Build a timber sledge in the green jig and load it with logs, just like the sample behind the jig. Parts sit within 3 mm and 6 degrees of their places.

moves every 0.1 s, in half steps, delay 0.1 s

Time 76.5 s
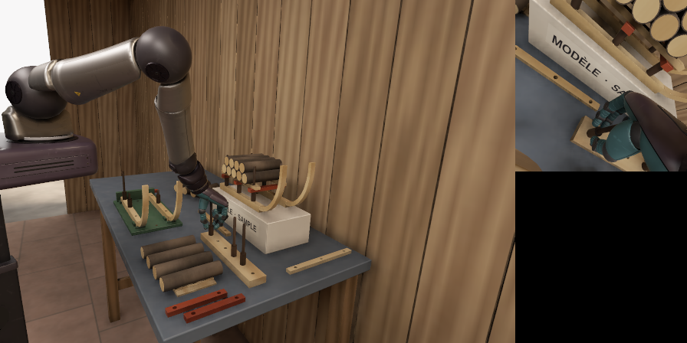C514 R469606480492600495584509553011t515532624i524558626m506559626r490540567l479539559e457489403

Rt500502499i499498499m500498499r500500499
Rt501508498i499496498m500497498r500500498l500500499
Rt502514495i498494497m500495496r500500497l501500497
Rt502515495m500494497r500500497
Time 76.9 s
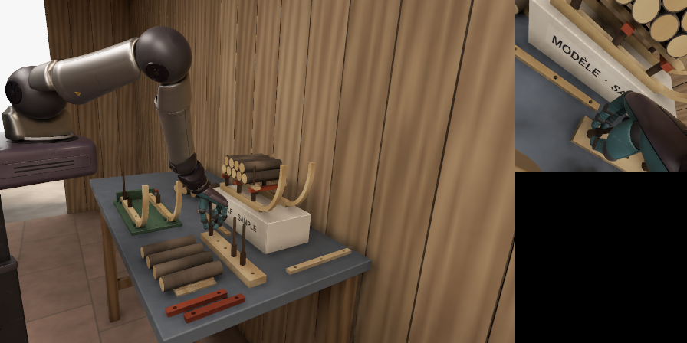C514 R469606480492600495584509553009t515533624i524556626m506557625r490540565l479539559e457489403

R498496498i498493497m500493497r500500497l501501497
R498484498t501513496i498492497r500500497
R498468498r500500497l500500498
R496452501500496500500m499492496r500500497l500500498
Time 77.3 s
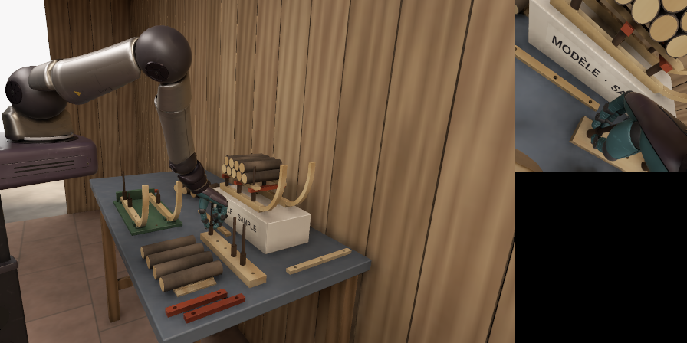C514 R469604479492600495584509553008t515534624i524556625m507558625r490540561l479540555e456486403

R495440503500492500500
R484430513500484500500r500501497l500501498
R475424526500476498500
R454426546502468498500e471416540
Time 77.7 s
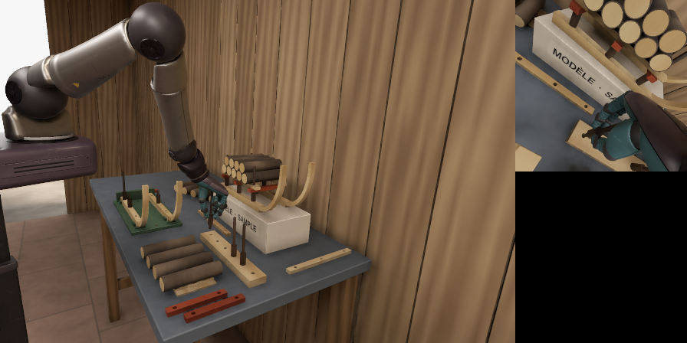C514 R467594481493600495581509559007t515534624i524556625m506558625r490541558l479540553e452473405

R437434564502464498500m500492497r499501499l500501499e478428553
R420450579502460500500
R410464590500458500500
R406478592502458500500r500501499l500501499
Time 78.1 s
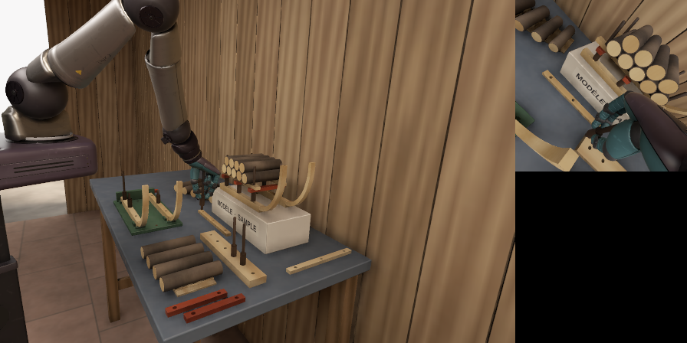C514 R456583493495600494565508575007t515534624i524556625m506557626r490542557l478541551e450463416

R405486595502458500500
R405492595502458500500e512506589
R405496597502458500500e510508598
R405498597502458500500e504510601
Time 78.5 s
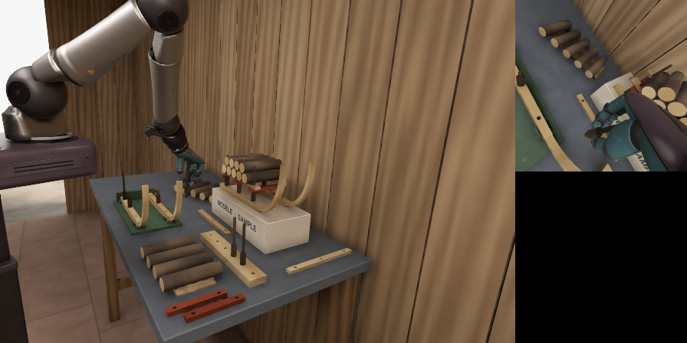C514 R440580510497600493544507590007t515534624i524556625m507557626r490542556l478542551e452463431

R405500595502458500500e498512602
R405500595504458499500e490510604
R404500593504458499500e483510606
R405502595504458499500
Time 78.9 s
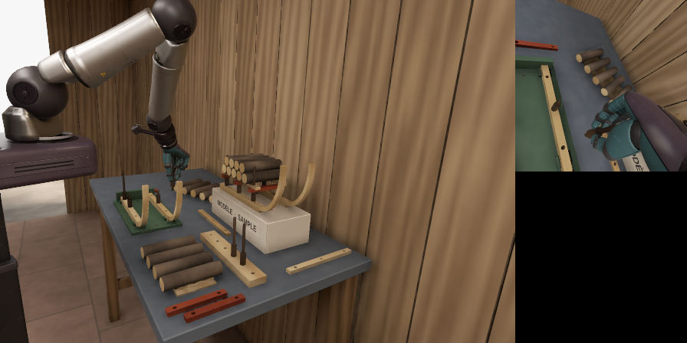C514 R423581527499600494519506598007t515534624i524556625m507557626r490542556l478542551e451465450

R407506594502458500500
R406516592502458500500
R410524590502458500500
R422540577504462501500
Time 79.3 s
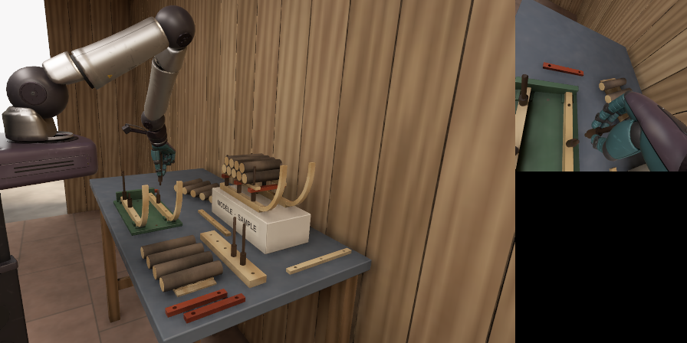C514 R407583545501600495493505600007t515534624i524556625m507557626r490542556l478542551e444467470

R437552562504466501500
R461558539502472502500
R479550518502478500500
R493532506
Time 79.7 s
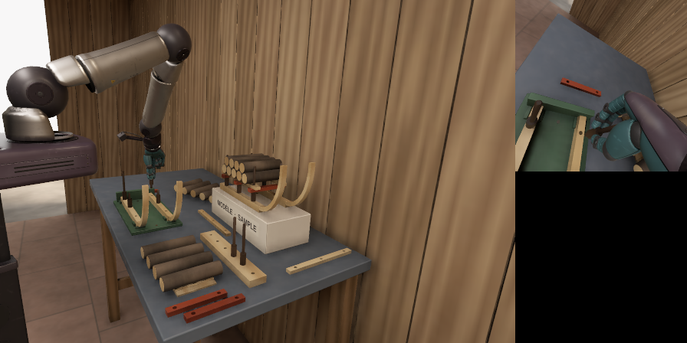C514 R396592556502600496472504596007t515534624i524556625m507557626r490542556l478542551e441475482

hold
hold
R500498498
hold
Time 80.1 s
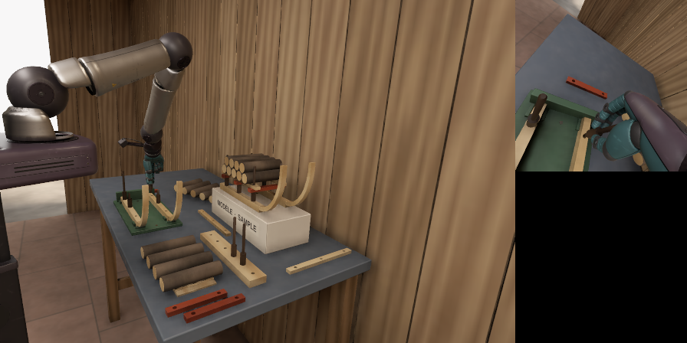C514 R396595556502600497469503595007t515534624i524556625m507557626r490542556l478542551e441478483

hold
R500502498e491496508
R502504500500500498500t503513496i499493498m499492496r500501500e490496510
R502506502499500496500
R502508502499500496500
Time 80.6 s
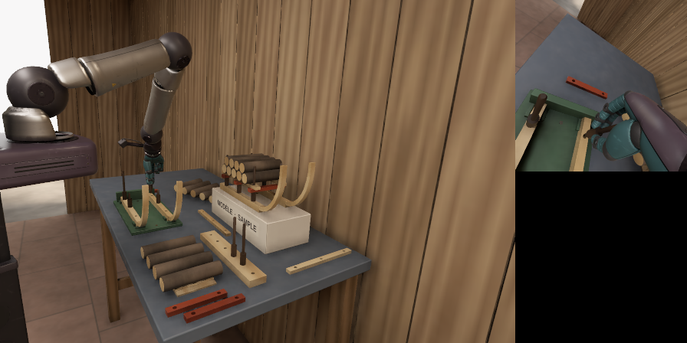C514 R396596556503600497469504595007t515534624i524556626m506557625r490543556l478542551e440477484

R500510500
R500510498
R500510498
R502510498
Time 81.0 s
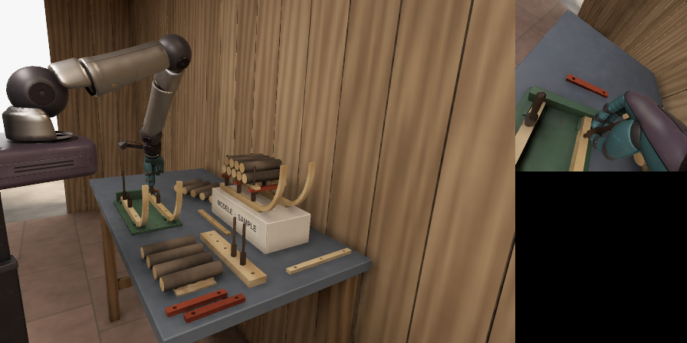C514 R396598557504600496469505595007t516534624i525556626m506557625r490543556l478542551e441480485

R502510498
R500510498
R500510498
R500510498t501513496
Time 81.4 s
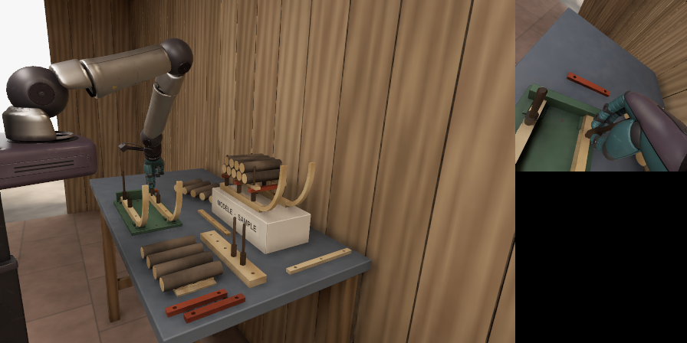C514 R396600557504600496469505595007t516534624i525556626m506556625r490543556l478542551e442482485

R501510496
R499510496
R499508496
hold
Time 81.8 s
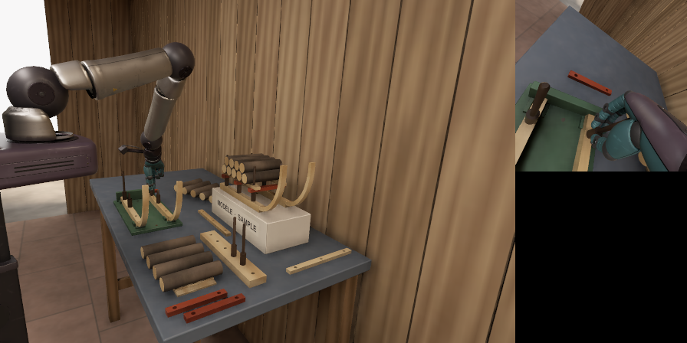C514 R396602557504600496469505595007t516534624i525556626m506557625r490543556l478542551e443485485

hold
hold
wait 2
R502498498
R503498495
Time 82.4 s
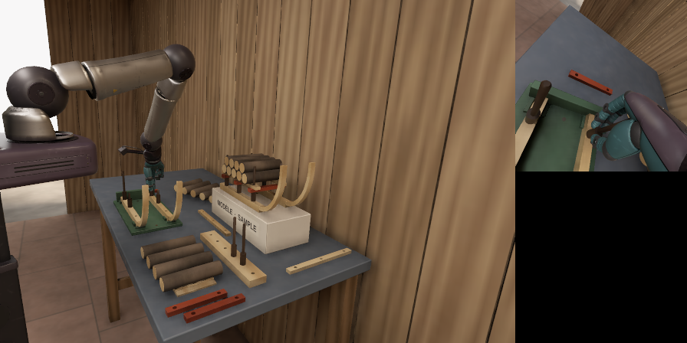C514 R396602557504600497469505595007t516534624i525556626m506557625r490543556l478542551e443485485

hold
hold
hold
R500500498t500513496m500494497
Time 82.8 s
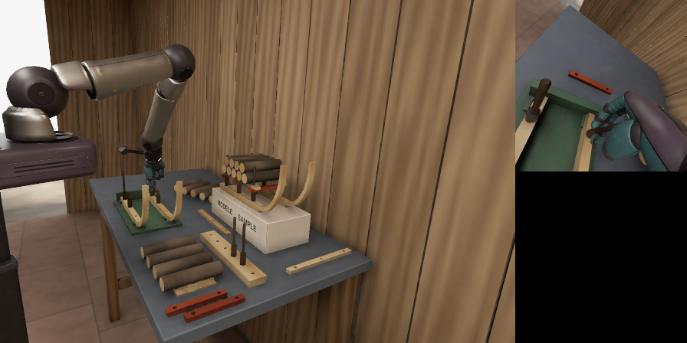C514 R397602556504600497469504595007t516534624i525556626m506557625r490543556l478542551e443485485

Rt500510497i498494498m500495498
R500498498t500503499i499498499m500498499
R500496498t501499500i500501500m500501500
R500494498t501497500i500503500m500503500
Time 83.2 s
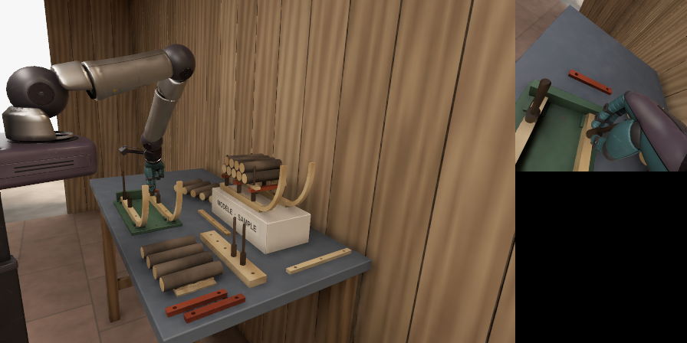C514 R397602557504600497469505595009t515533624i525557626m506557625r490543556l478542551e443485485

R500492498t500495500i500505500m500505500
R499484496t500490500i500513500m500511500r500498503l500498503
R499470496t500494500i500510500m500508500r500499503l500499503
R500442498t500498500i499505499r500498507l501498505
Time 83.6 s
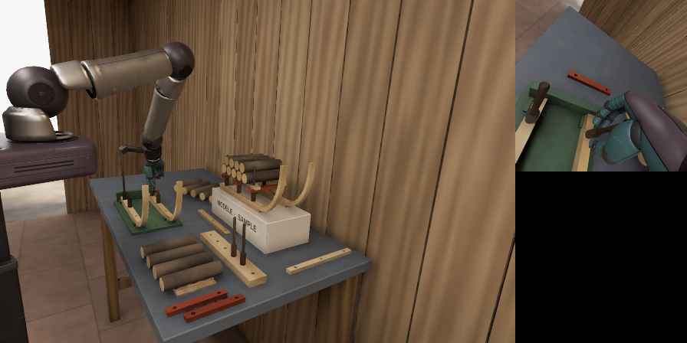C514 R396600556504600497469505595028t515525624i525568626m506567625r490542558l478541553e442482484

R500418498r500500504l501499503
R499398496r500500504l501498503e401356504
R501392494498500500500r500500502l501499503e349336510
R510396488r500500502e335348503
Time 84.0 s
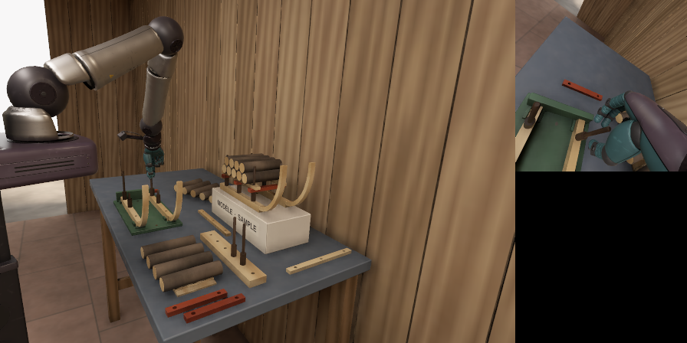C514 R397584556504600496469505595027t515526624i524568625m506568625r490541564l479539557e428460485

R522408475500500500500r500500502e364384483
R543430450r500499501l500500501
R563452426r500499501
R577474409
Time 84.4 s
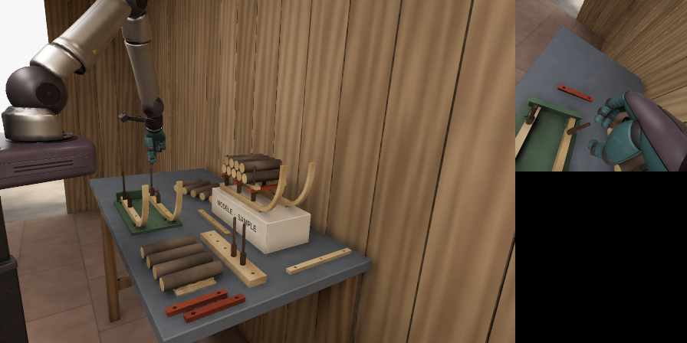C514 R403570549504600497469504595027t515526624i524568625m506568625r490540566l479539559e412443478

R582488402
R583498397498502500500
R583502397498506500500e536488438
R585504397498510500500e534490438
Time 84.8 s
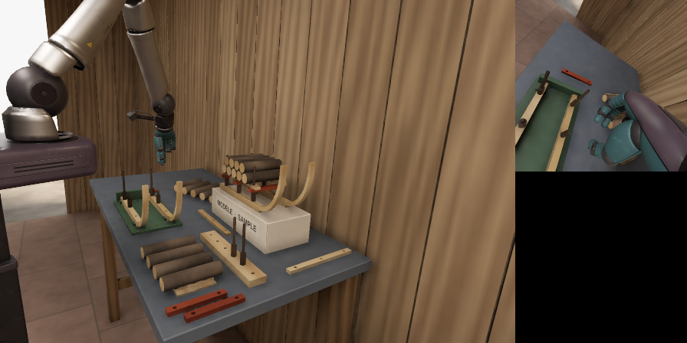C514 R418569532504600496470505595027t515526624i524568625m506568625r490540566l479539559e417439467

R585506397498514500500
R585506397498516500500
R585506397498518500500
R583504397498518500500
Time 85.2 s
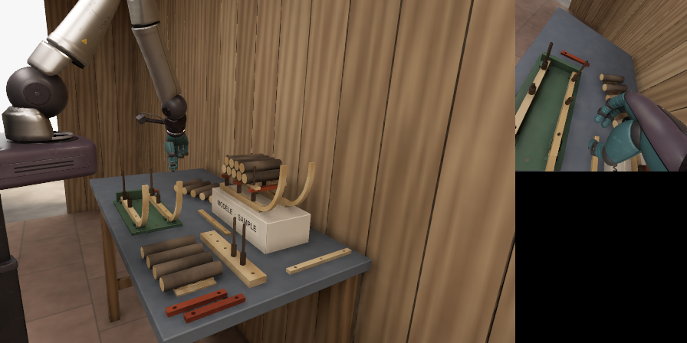C514 R433570514503600495479506598027t515526624i524568625m506568625r490540566l479539559e421437457

R584504399498518500500
R586504399498518500500e520502459
R586506399498518500500e523504461
R586506399498518500500e525508462
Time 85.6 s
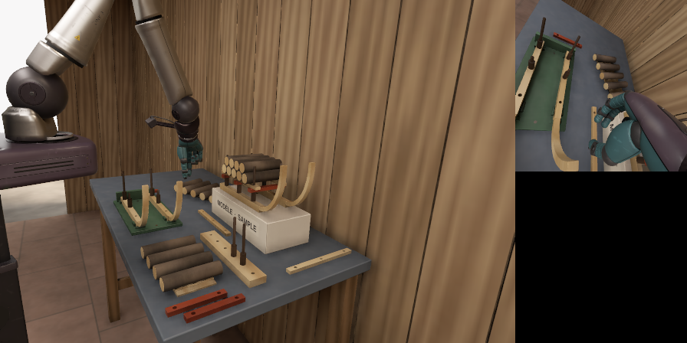C514 R449571496502600494491506599027t515526624i524568625m506568625r490540566l479539559e425437449

R584504399498518500500e524510469
R584504399498518500500e525512471
R585504397498516500500e527514470
R585504397498516500500e529518472
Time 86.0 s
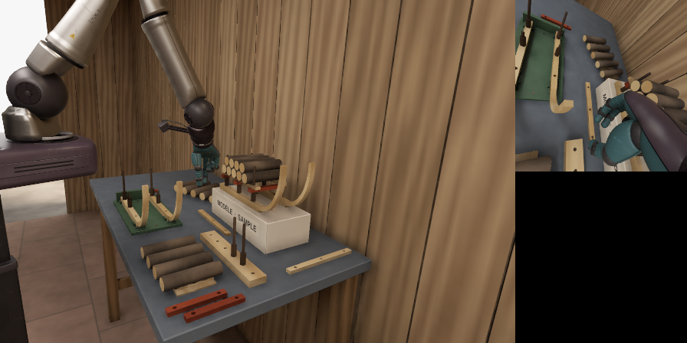C514 R464572478501600493501507600027t515526624i524568625m506568625r490540566l479539559e429439443

R585504397498518500500e531520471
R584504399498518500500e533524471
R582508402498518500500e535528471
R576514409498516500500e539534472
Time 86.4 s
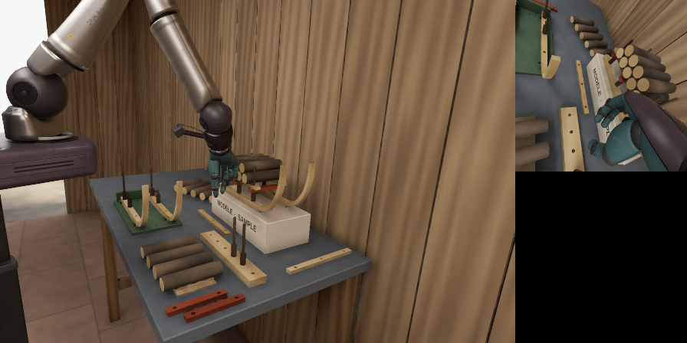C514 R479573460499600492512508599027t515526624i524568625m506568625r490540566l479539559e435443438

R565522419498514500500e540536474
R545532442498512500500
R526534466498508500500
R511526485
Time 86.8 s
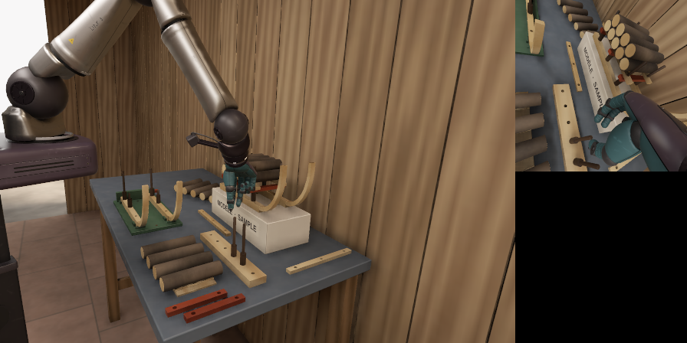C514 R489578448498600491519509598027t515526624i524568625m506568625r490540566l479539559e442450434

R503512495500502500500
hold
hold
hold
R496498499
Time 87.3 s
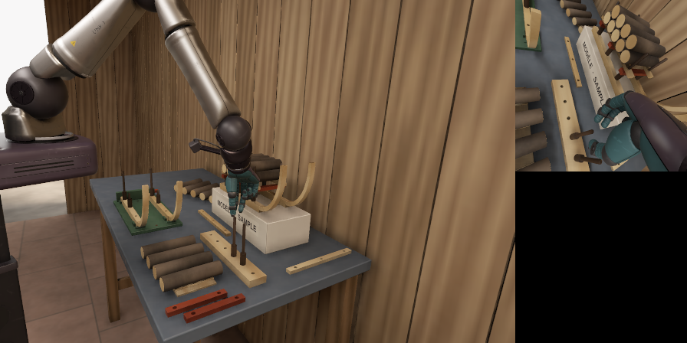C514 R489579448498600491520509597027t515526624i524568625m506568625r490540566l479539559e443451434

R496500499i500501500
R496516499t500506499i500499500m500497499
R496538501t500502500i500498500m500499500
R496568501500500498500t500507499m500497499r500500499
R496588501t499498501m500500501r500500501
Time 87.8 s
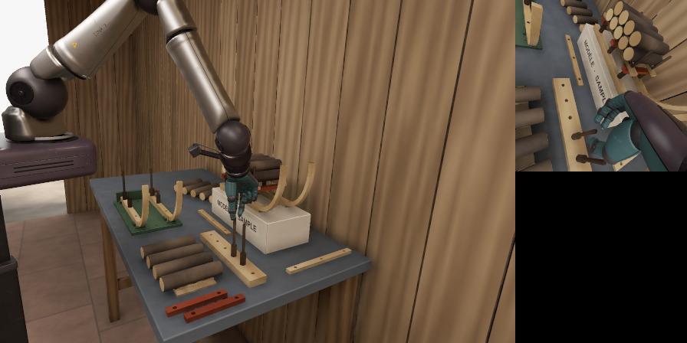C514 R489585448498600491520509597022t516530624i524567625m506566625r490540566l479539559e446455433

R496596501t500504499i500498500m500497499r500500499e548570474
R498590500t500497501i500500501m500501501r500500501
R498572498
R496552499
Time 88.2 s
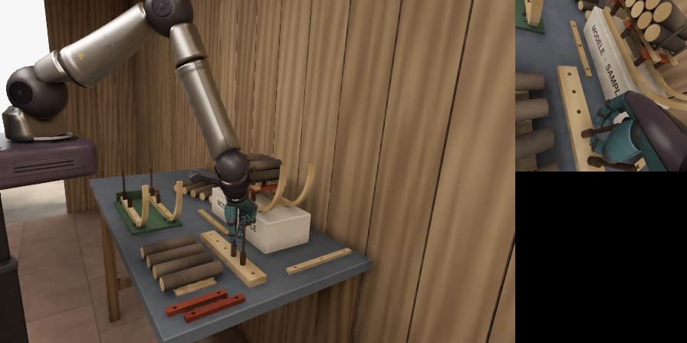C514 R489602448498600491520509597022t515529624i524566626m506566625r490540566l479539559e454467429

R496528499
Rt500499500
hold
hold
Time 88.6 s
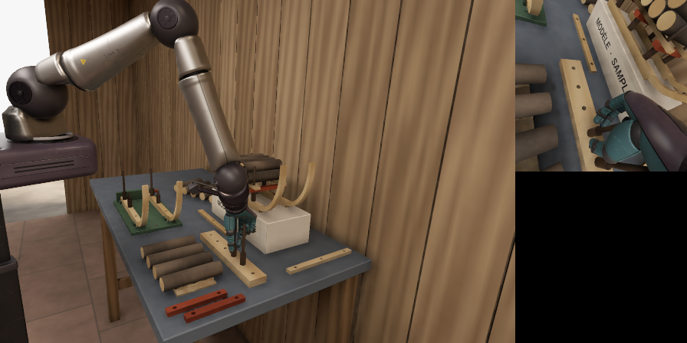C514 R489606448498600491520509597024t515527625i524567626m506566626r490540566l479539559e455470429

hold
hold
R496498501
R496498503
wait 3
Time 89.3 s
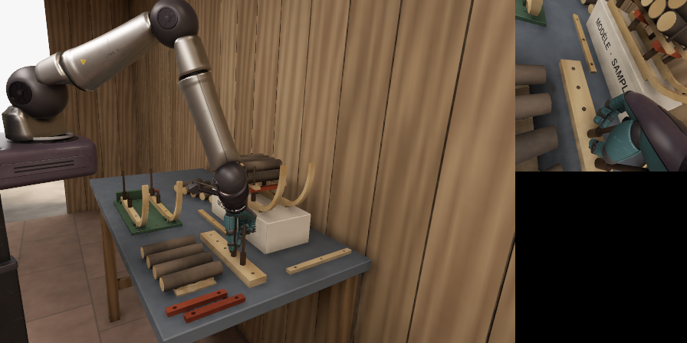C514 R489605448498600491520509597024t515527625i524567626m506566626r490540566l479539559e455470429

Rt500506500i500493500m500494500
hold
Rt500506500i500493500m500494500
Rt500505500i500493500m500494500
Rt500505500i500493500m500494500
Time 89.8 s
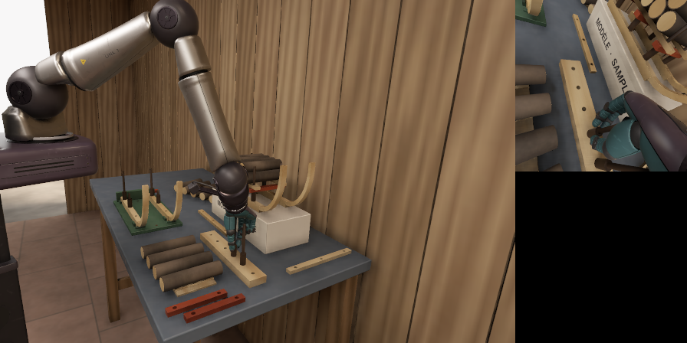C514 R489605448498600491520509597011t515533625i524558626m506559626r490540566l479539559e455470429

Rt500502499i500497499m500498499
Rt500508497i499497498m500497498r500500499
Rt501514495i499495497m500495496r500500497l500501498
R498496498t501516494i498493497m500493496l501500497
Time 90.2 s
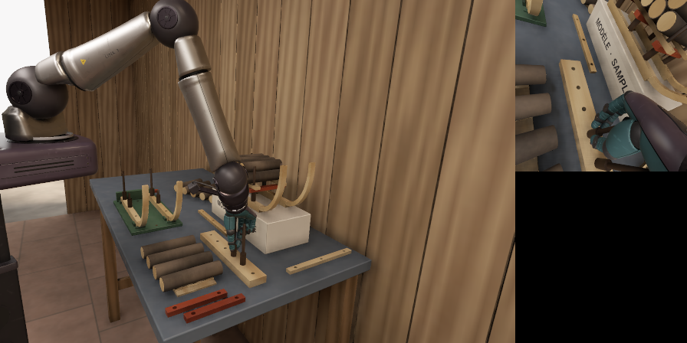C514 R489605448498600491520509597008t515535624i524556626m506558626r490540565l479539559e455470429

R498484498t501515495r500500497l501500497
R496468499t501514496m500492497r500500497l501501497
R496450501502498500500t501513496r500500497l500500498
R494436501502494500500r500500497l500500498
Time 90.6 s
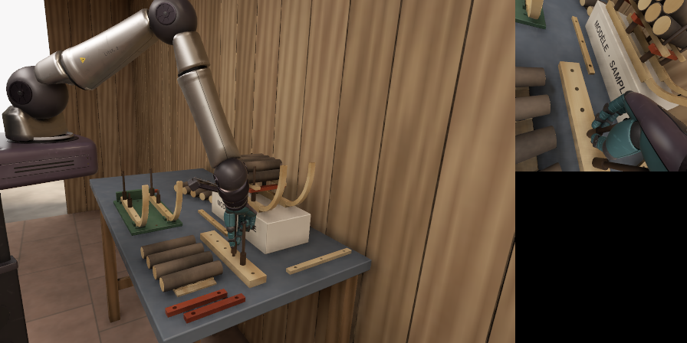C514 R489601448499600491520509598007t515535624i524556625m506559626r490540561l479540555e453466430

R485416507502484500500r500500497l500500498
R475402515500474500500e451428522
R454400526500468500500m499492496r500501498l500501498
R438406535500466500500
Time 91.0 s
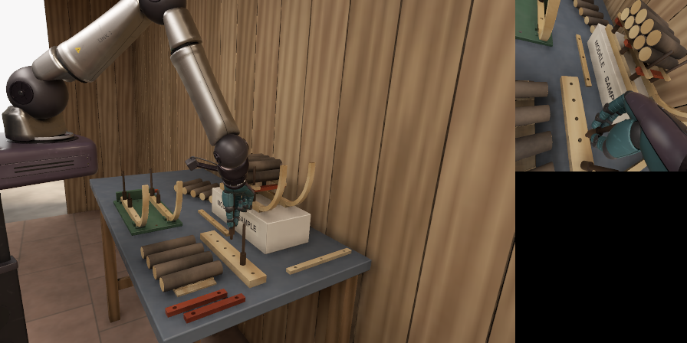C514 R485585451500600492507508599007t515535624i524556625m506558626r491540558l479540552e445454433

R418418547502464500500
R405430556502464502500r499501499l500501499
R392444561502462502500
R386456564502462502500e437452521
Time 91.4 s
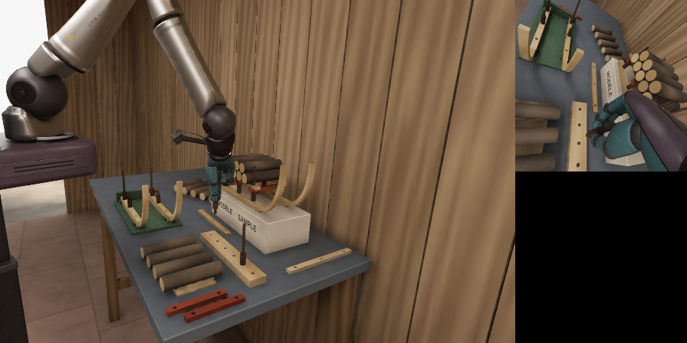C514 R469572460502600493485507599007t515535624i524556625m506558625r490541557l478541551e433442438

R383466567502462502500r500501499l500501500e442460518
R383476568500462502500e447466519
R383482568500460502500
R381488569502460502500
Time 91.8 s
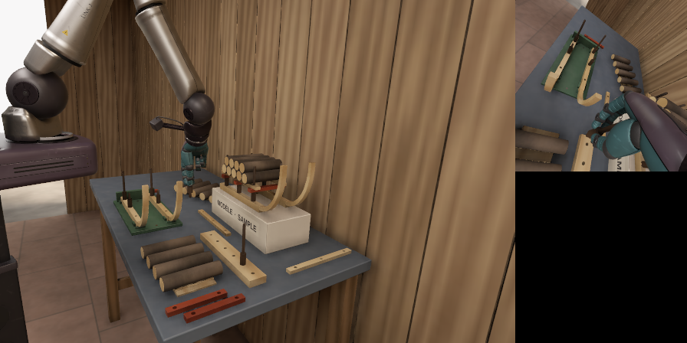C514 R449567473503600494462507592007t515535624i524556625m506558625r490542556l478542551e423435442

R381494567502462502500
R381500567502462502500
R383510568502462502500
R383518568502462502500e501506536
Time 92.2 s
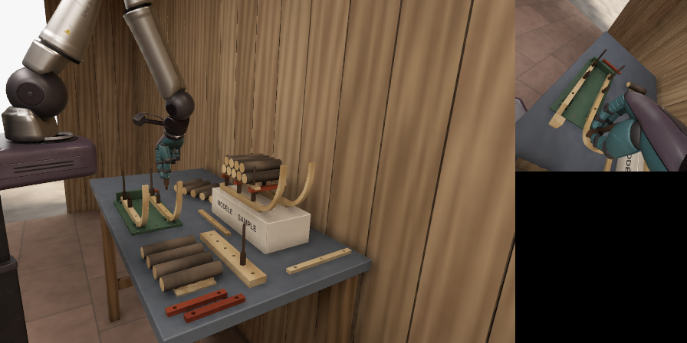C514 R428567485504600496441506580007t515535624i524556625m506558625r490542556l478542551e418433448

R386532564502462502500
R394544560502464502500
R408560551502466502500
R425572542502466502500
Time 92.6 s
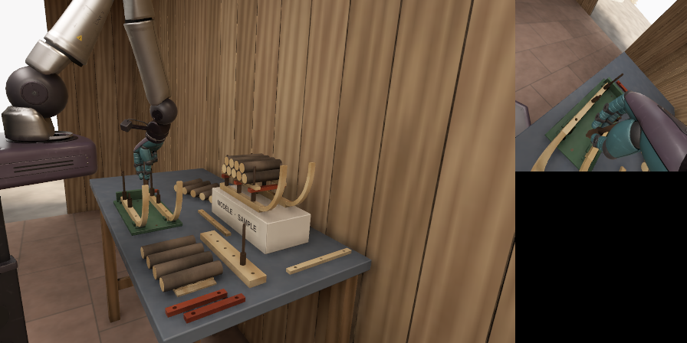C514 R409575497504600498424505565007t515535624i524556625m506558625r490542556l478542551e422438458

R443584532502468502500
R460590522502470502500e568590562
R476580511502476502500e559584547
R488562502502482502500e541566532
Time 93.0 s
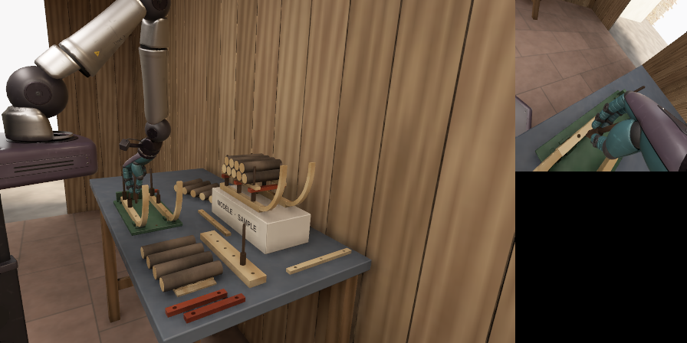C514 R401590502503600499413503550007t515535624i524556625m506558625r490542556l478542551e434453469

R496536499502490500500e522538520
Re510518508
hold
R500498498500500500500
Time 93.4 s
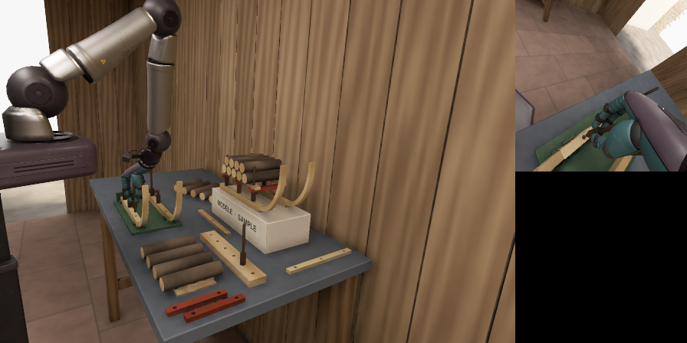C514 R400595502503600500411503546007t515535624i524556625m506558625r490542556l478542551e436458472

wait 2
R500500498
hold
R500502498
R502504500498500500500
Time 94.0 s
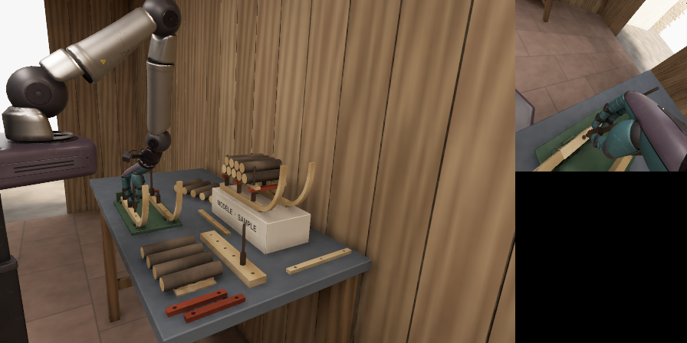C514 R400595502503600500411503546007t515535624i524556625m506558625r490542556l478542551e436458472

R502508500496500499500
R502510500494500499500
R500510500
R500510500
